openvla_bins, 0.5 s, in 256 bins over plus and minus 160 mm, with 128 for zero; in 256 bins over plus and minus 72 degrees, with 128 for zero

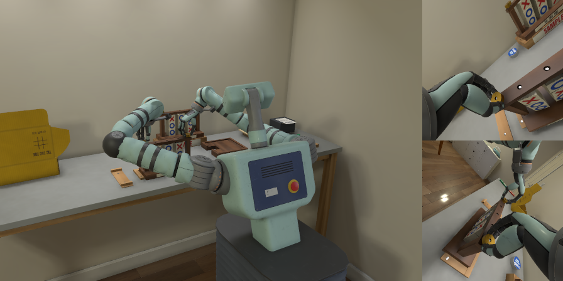R -109 -31 1720, -2 94 33, -90 13 -42, 20, tips 13 23 104, 18 56 105, 4 56 105. L -295 3 1619, -2 94 33, 65 27 -71, 17, tips 15 -25 104, 17 -56 105, 3 -52 104. Base. Camera 1526, 2 -94 -34

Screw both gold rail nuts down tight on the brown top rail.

128 128 128 128 128 128 17 128 128 128 128 128 128 128 128 128 128 128 129 128 160 139 5 128 125 126 128 130 126 128 129 128 128 128 128
